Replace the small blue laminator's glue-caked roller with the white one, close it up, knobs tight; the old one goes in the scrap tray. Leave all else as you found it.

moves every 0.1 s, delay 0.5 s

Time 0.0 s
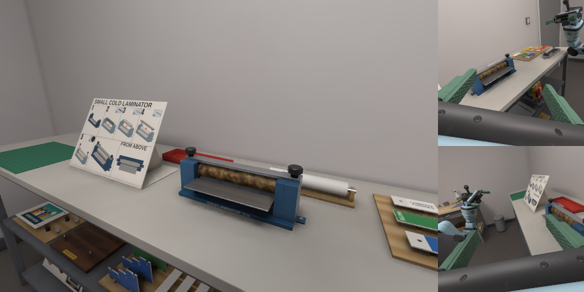C517 R544512279418508556557501582110e619577232 L417522310595506530525541412110e368591268 E520517

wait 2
L501500500
L503501500499501500500
L505501501497502500500e503499506
L507501501496502501500e504499508
L510502501496503501500e504499508
L512502501495503501500e505499509
L513502501494504501500e506498511
L515502501494505502500e507497513
L518502501493505502500e508496515
L520501500492504503500e508495515
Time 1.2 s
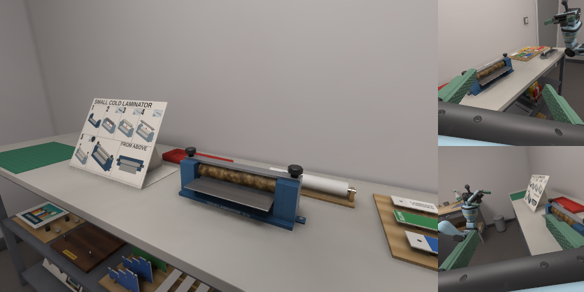C517 R544512279418508556557501582110e619577232 L419523311596508528523538410110e369591270 E520517

L521502499492505504500e509494516
L522502498492505505500e510492518
L523501497491505505500e510491518
L524501496491505506500e510488518
L525501496491504508500e511486519
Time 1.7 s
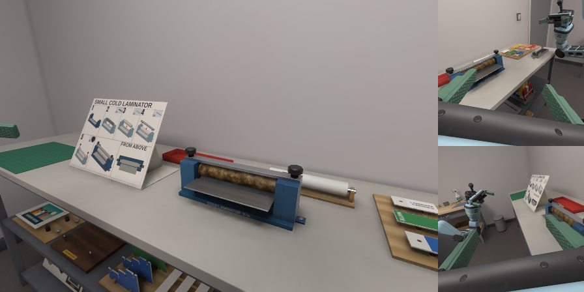C517 R544512279418508556557501582110e619577232 L426524311597513520515530406110e373589276 E520517

L525501495492503509500e512484519
L526501493492503510500e512483518
L525501492492502511500e512481518
L524501492492501512500e512479517
L523502492493500513500e511477515
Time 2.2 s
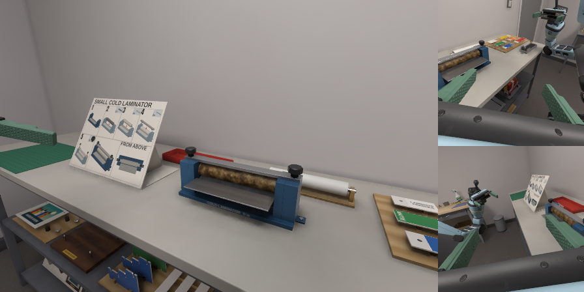C517 R544512279418508556557501582110e619577232 L440524310597525506502513401110e378584286 E520517

L522502491494499513500e510476513
L521503491494497514500e511475513
L519503491495496514500e510473511
L516503492496495515500e509473509
L513503493497493515500e507471506
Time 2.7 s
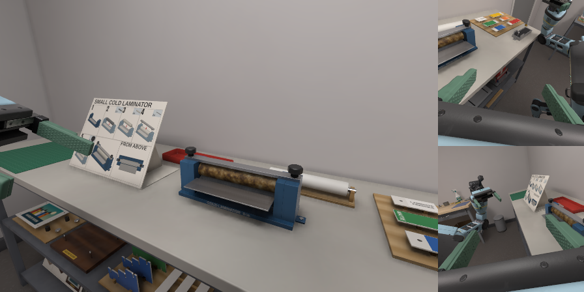C517 R544512279418508556557501582110e619577232 L454525306589545496497497400110e385574296 E520517

L512503494498491514500e506471504
L509504495499491514500e507472503
L507504496500490514500e507472502
Re500499500 L505503497500489513500e505472499
L503502497501489512500e502473497
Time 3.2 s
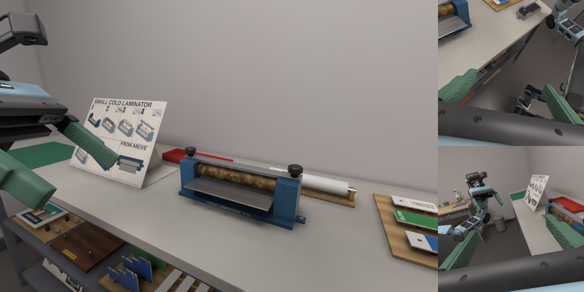C517 R544512279418508556557501582110e619577232 L465526301574567495505487401110e390559302 E520517

L501502498501488511500e504473496
L500501499502488510500e504476496
L499501500502488509500e502478495
L497500501502488509500e501478494
L496500501503489508500e501481494
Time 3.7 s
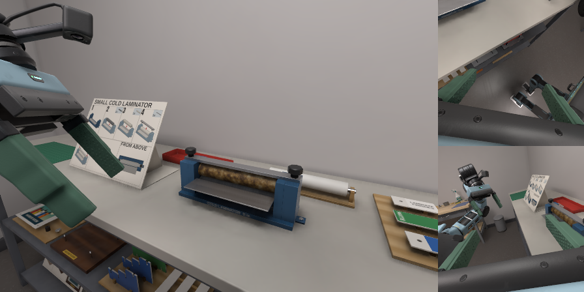C517 R544512279418508556557501582110e619577232 L470529298553584505527489404110e394543304 E520517

L496500501503490507500e501483494
L496500501503490506500e500485494
L496499501503491505500e500486494
L496499501502493504500e499489494
L497499501502494503500e500491495
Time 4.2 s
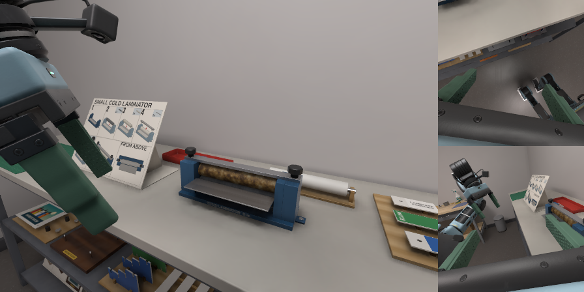C517 R544512279418508556557501582110e619577232 L470529298533592518549500413110e395530301 E520517

L497499501501495502500
L498499501501497502500
L499500500501498501500
L500500500
hold
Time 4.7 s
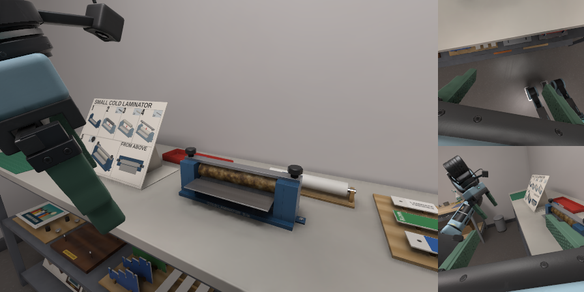C517 R544512279418508556557500582110e619577232 L468529298519594528563510423110e396522298 E520517

hold
hold
Re509493489
Re518484477
R500500499e521479471
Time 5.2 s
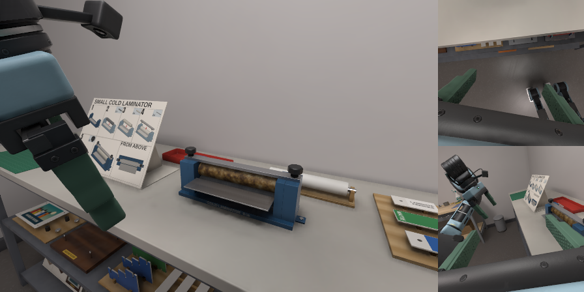C517 R544512279418508556557501582110e619577232 L467528299515594531567513427110e396520297 E520517

Re519477471
Re517477471
R500500500e514477473
Re510477477
R499499500e509478478
Re507479480
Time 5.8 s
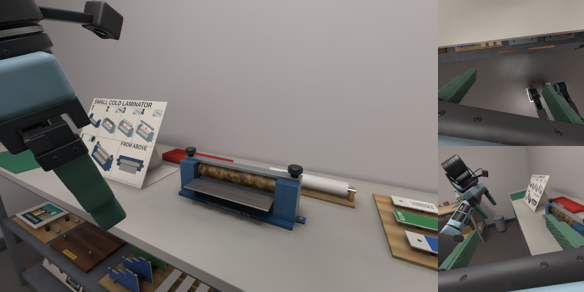C517 R544512279418508557557501582110e625571224 L467529299515594531567513427110e396520297 E520517

R500500500500500499500e505479482
Re504479482
R500500500e503482484
Re502483486
Re501483486 Le499501500
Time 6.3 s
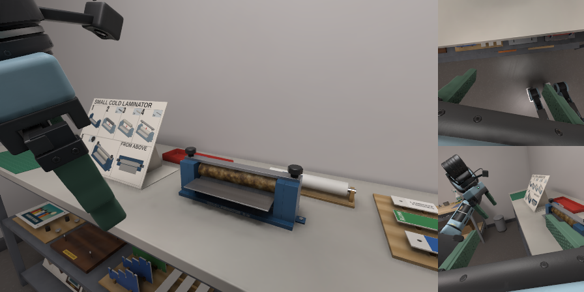C517 R544512279418508557557501582110e632559210 L467529299515594531567513427110e396520297 E520517

R500500500e500484487
Re499485489
Re499486490
R500500500e499489492
Re499493495
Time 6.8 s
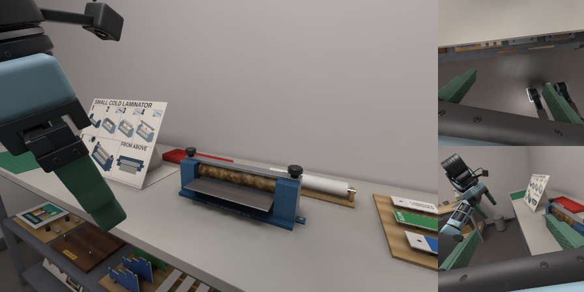C517 R544512279418508557557501582110e634548201 L467529299515594531567513427110e396520297 E520517

hold
hold
hold
hold
R499498499e500501503 L500498500e499497499
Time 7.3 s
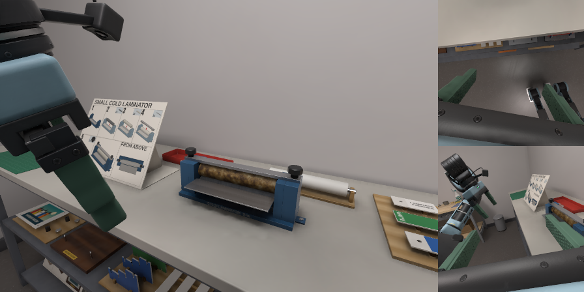C517 R544513279418508557557501582110e634541195 L467529299515594531567513427110e396520297 E520517

R499492499501499500500e500501506 L499492499e499492499
R500485499e500498508 L499485499e500486498
R501478499e499494509 L500479499e501481497
R500473499e498491512 L500474499e502478497
R500475500e498489510 L500474500e501478497
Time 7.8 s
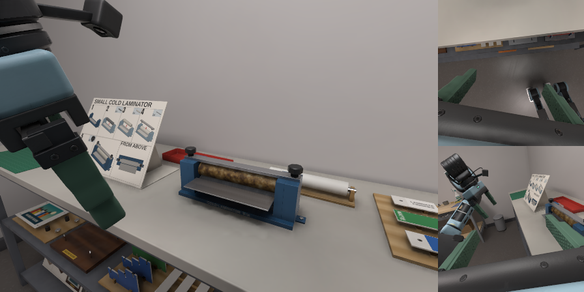C517 R544512279418508557557501582110e634539195 L467528299515594531567513427110e396520297 E520517

R500479501e498488506 L500479501e500480497
R500481500e498488505 L500482501e499482497
R500482500e498489505 L500482500e499482498
R500480501e498489506 L500480500501500500500e500480498
R501479501e497488507 L500478500e500479497
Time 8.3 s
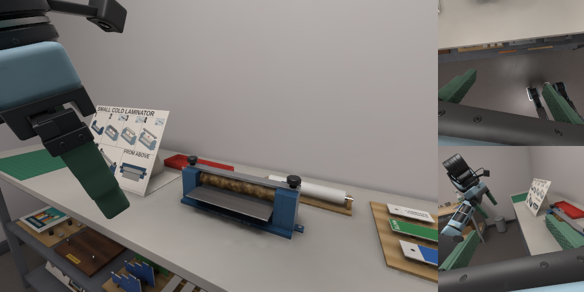C517 R545510281418508556556500583110e634545201 L468527300515594531567513427110e397519298 E520517

R501481501e497491508 L501481500e500481498
R500486501e497494506 L501487501e498484498
R500493501e497500505 L501493502499500500500e498490499
R500500501499501500500e498504505 L500499501
Re499503503
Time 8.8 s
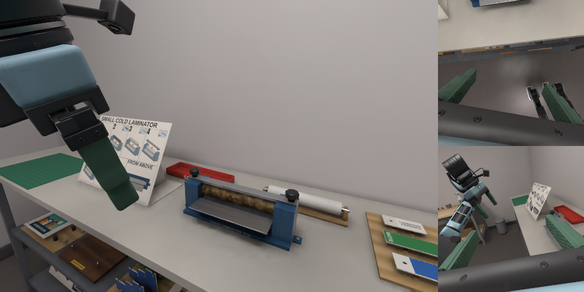C517 R546510284418508556556500583110e634551208 L469527304515594532567514427110e398521299 E520517

hold
hold
hold
B501501500
B502503499
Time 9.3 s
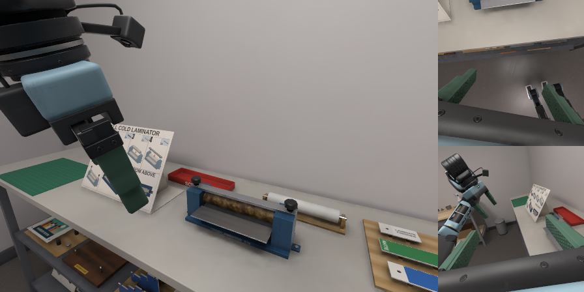C517 R547513286418508557557501582110e634557213 L470529306515594531567513427110e398521300 E520517

B503506499
B505509498
B507512498
B508515497
R500500501 B509518496
B511520495
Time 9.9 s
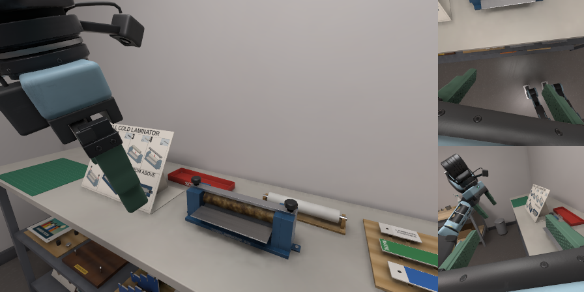C517 R547513286418508557557501582110e633557213 L470529306515594531567513427110e398521301 E520517

B513522495
B514525495
B515527495
B516529494
B518531494
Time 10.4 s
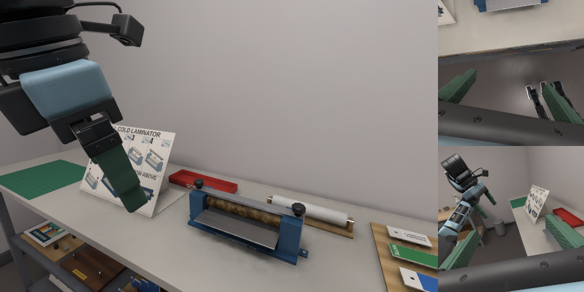C517 R547513286418508557557501582110e633557214 L470529306515594531567513427110e398521301 E520517

B519533493
B519534493
B519535493
B520537493
B521538492
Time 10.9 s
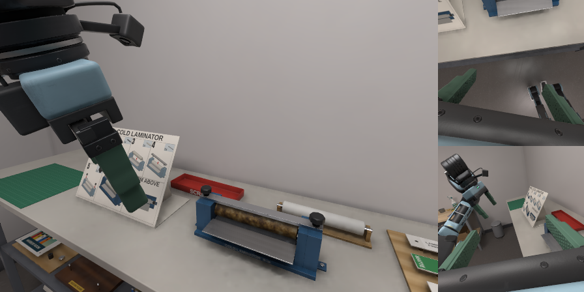C517 R547513286418508557557501582110e634557213 L470529306515594531567513427110e398521300 E520517

B522538492
B522538492
B522538492
B522539492
B522539492
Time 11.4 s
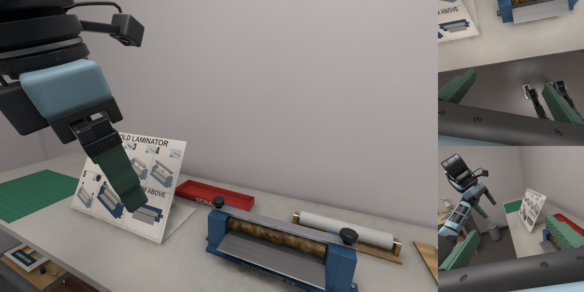C517 R547513286418508557557501582110e632557215 L470529306515594531567513427110e397521303 E520517

B522539492
B521538492
B521537492
B520536492
B519535493
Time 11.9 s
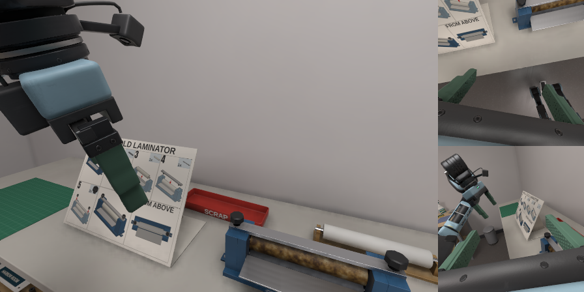C517 R547513286418508557557501582110e632557215 L470529306515594531567513427110e397521303 E520517

L500500500 B519533493
B518531493
B517530494
B516528494
B514526495
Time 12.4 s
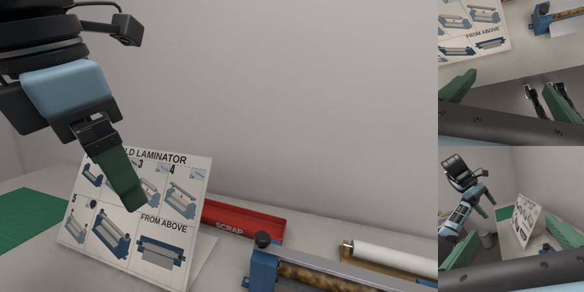C517 R547513286418508557557501582110e634557213 L470529306515594531567513427110e399521300 E520517

B513524495
B512521496
B510518496
B509516497
B508513497
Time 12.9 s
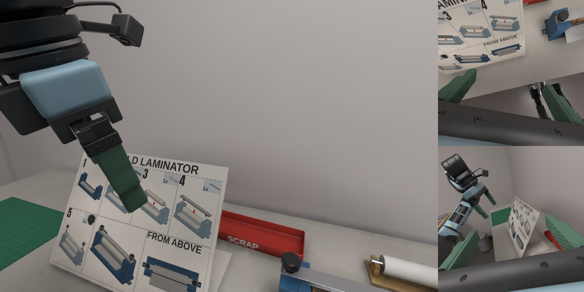C517 R547513286418508557557501582110e634557213 L470529306515594531567513427110e399521300 E520517

B506510498
B504508498
B502505499
hold
hold
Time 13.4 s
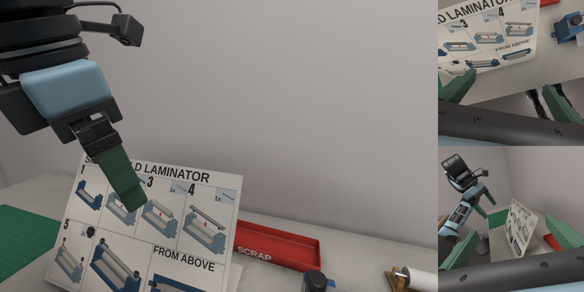C517 R547513286418508557557501582110e634557213 L470529306515594531567513427110e398521300 E520517

hold
hold
hold
E498502
E481514
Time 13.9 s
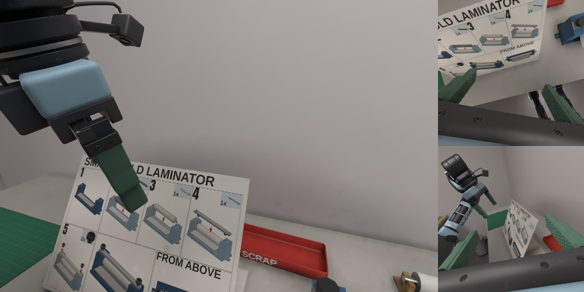C517 R547513286418508557557501582110e634557213 L470529306515594531567513427110e399521300 E520517

E452537
E419563
E396581
E391585
E406573
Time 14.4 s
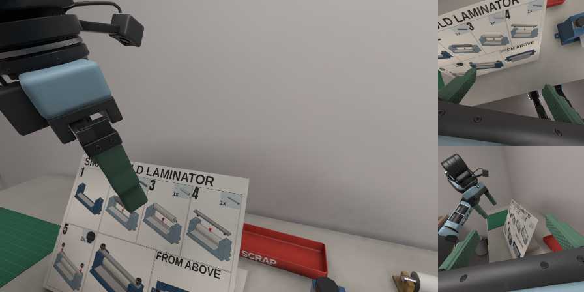C517 R547513286418508557557501582110e634557213 L469529306515594531567513427110e398521300 E520517

E437549
hold
hold
hold
hold
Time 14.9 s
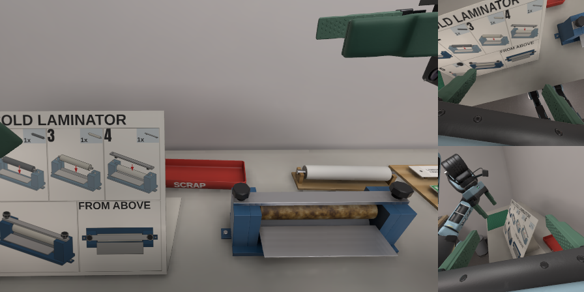C535 R519505301402508520520501598110e627549268 L440521288501594534591513460110e377513255 E496535

hold
hold
R504505503500500496460 L504503503499501500460
R509512507500500492460 L509507507498502500460
R514518511500501488460 L515511512498503500460e507498511
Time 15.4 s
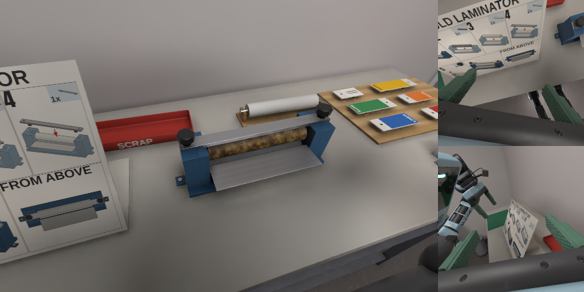C545 R502501305400508498498501600110e615545297 L428517275494594534597513480110e374510229 E484545

R518522514500501485463 L519514516497503500463e509493510
R520525515500501482500 L522516517496504500500e511494515
R521526516499501482500 L524517519496505500500e513499521
R521526516500502482500 L524518520496505500500e515502524
R522526516500501481500 L525518520496505500500e516503525
R522525516500501481500 L525518520496504499500e517503524
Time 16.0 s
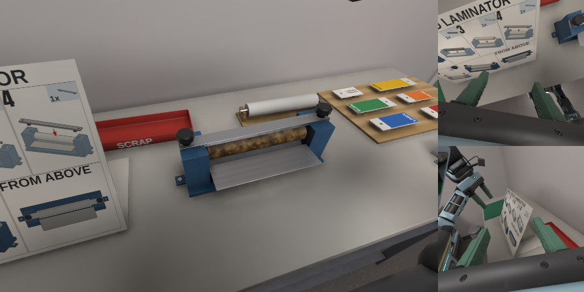C545 R506506307402519498498501600073e617545296 L432520278495595532597513477073e375509232 E484545

R522525516500501482500 L524519520496504499500
R522525516500501482500 L524519520495505500500
R522524516500502481500 L525518520496505500500
R522525516500502481500 L525518520496505500500e521502520
R523525515500501482500 L524518519496505500500e521496515
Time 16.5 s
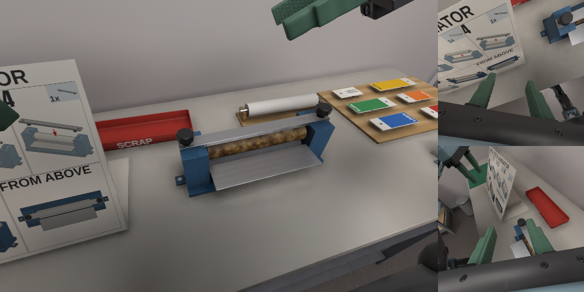C545 R519521317416554499501502600050e619542294 L446531289497597523594511467050e383508244 E484545

R524524515500501482500 L525518519496505500500e522499516
R523523516500501481500 L525518520496504499500e523504518
R523524516500502481500 L524518520496504499500
R523524516500502482500 L524518520496505500500
R524523515500501482500e497493502 L524518520496505500500
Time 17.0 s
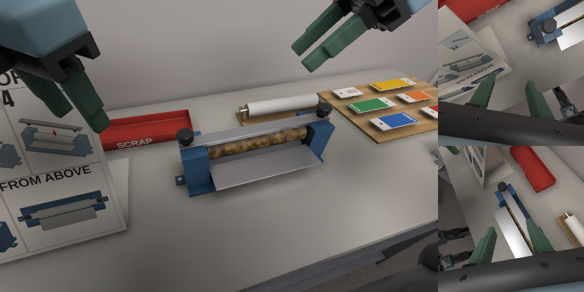C545 R531535325439579501504502600050e617539295 L460541300499599515591508458050e395510256 E484545

R524522515500501482500 L524518519496505500500
R523521515500501482500 L521516517497504500500
R521520514500501483500 L518514514498503500500
R516514511500501487500 L513509511498502500500
R511509507500501491500 L509507507498502500500
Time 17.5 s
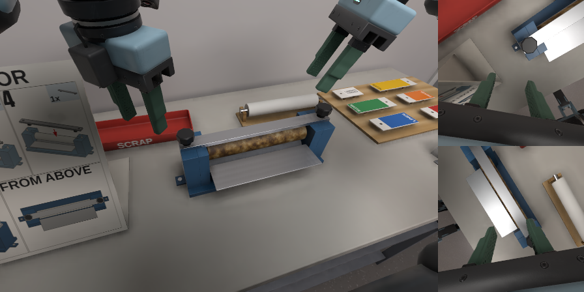C545 R545548334469595501507502600050e615538297 L474551311500600506586503450050e408513266 E484545

R506505503e505476492 L505503504e505502501
Le501502500
hold
R500500500500500500500
hold
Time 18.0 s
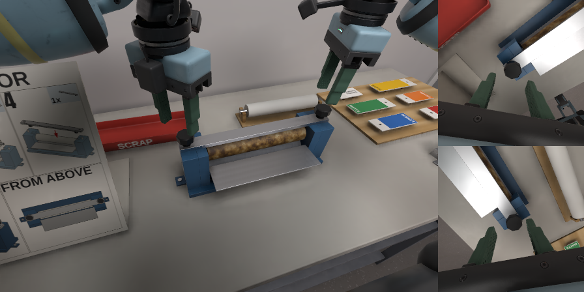C545 R556559341498600500508500600050e612537299 L483559319500600500583500444050e422518273 E484545

hold
hold
R500504500 L500504500
R500508500e504500497 L500508501
R500511501e504497496 L500510501
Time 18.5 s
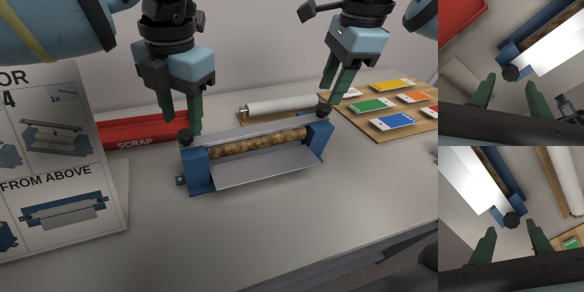C545 R557559341500600500509500600050e613531297 L484559320500600500583500444050e424518274 E484545

R500511500e503497497 L500510501501500499500
R501511499 L500510500
R500510500 L501509501
R501512500 L501511501
R501511501 L501509501
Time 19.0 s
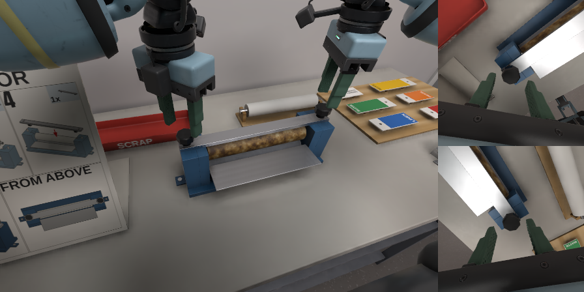C545 R557562341500600500509500600050e614531297 L484561320500600500583500444050e423519274 E484545

R500510500500501501500 L500508501
R500508500 L500507500500501500500
R500504500 L500504500
R500502500
L500500500
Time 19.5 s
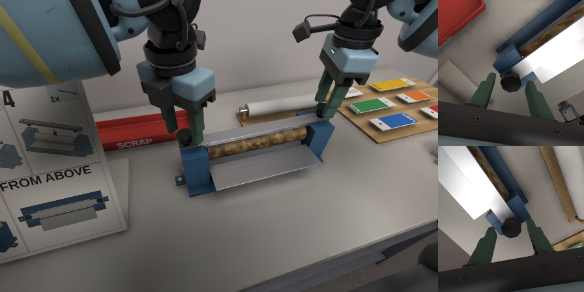C545 R557567341500600500509500600050e615531295 L485567320500600501583500444050e422522274 E484545

R500500500500500500472 L500500500500500500472
hold
hold
hold
hold
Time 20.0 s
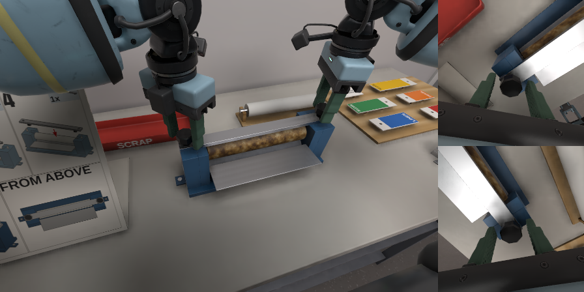C545 R557570341499600500509500600050e616533295 L485569320500600501582500443050e422523275 E484545

hold
R500500500500480500500 L500500500500480500500
R500500500501460499500 L500500500500460500500
R500500500501454499500 L500500500500454500500
R500500500501454500500e501500499 L500500500500454500500
R500500501501453500500 L500500500499453500500
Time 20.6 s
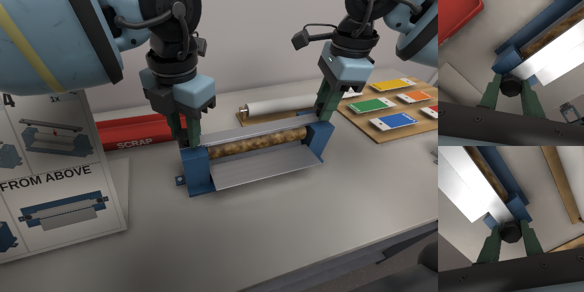C545 R557570341499600500509500600032e616533295 L485569320501600501582500443032e422523275 E484545

R500500501501453500500 L500500500499453500500
R500500501501453500500 L500500500499453500500e501491497
R500500501501456500500 L501500500499457500500
R499500501501473500500 L501500500500473499500
hold
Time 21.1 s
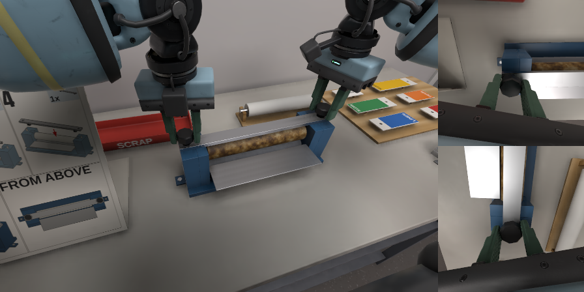C545 R557570341499600499440500580032e616534295 L485569320500600501599500513032e422521274 E484545

hold
hold
R500500500500500500500
hold
hold
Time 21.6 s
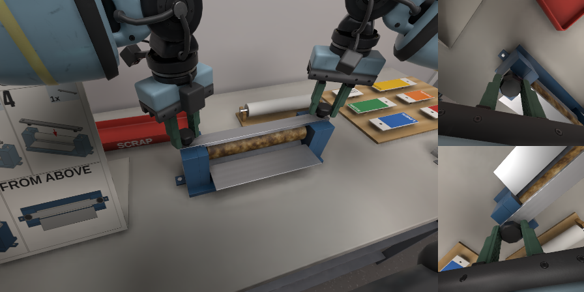C545 R557570341500600499403500524032e616535296 L484569320500600501569499573032e422518273 E484545

hold
R499500501501524500511 L501500500500523500511
R499500501501547500500 L501500500500547500500
R500500501500554500500 L500500500500555500500
R500500500500554500500e500495499 L499500500500554500500
R500500500500555501500 L500501500500555500500
R500500500500555501500 L500500500500555500500
R501501500499555501500 L500500500500555500500
R500500500499555500500 L500500500501555500500
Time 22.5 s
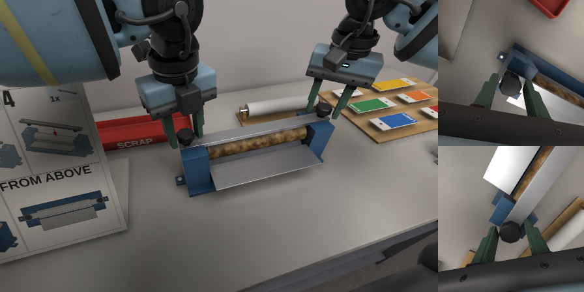C545 R557570341500600500417500556043e616535296 L485569320500600501589500545043e422519274 E484545

R500500500499555500500e500496499 L500500500501555500500
R500499500500555500500 L500500500500555500500e501502501
R500499500500556500500 L500500500500555501500
R500500500500555501500 L500500500501555500500
R500501500500555501500 L500501500500556500500
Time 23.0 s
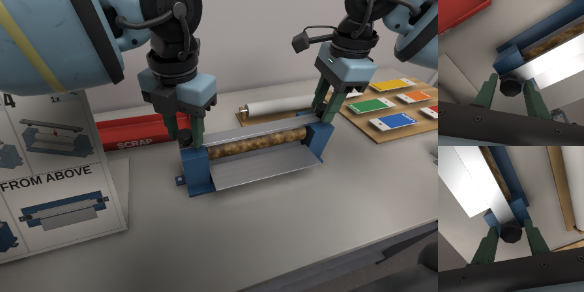C545 R557571341499600500506500600043e616534295 L485569320500600500584500446043e422524275 E484545

R500500500500555500500 L500500500500555500500
R500500500499555500500 L500500500500555500500
R500500500499555500500e500496499 L500500500501555500500
R500500500500555500500 L500500500501555500500
R500499500500551500500 L500500500500551501500
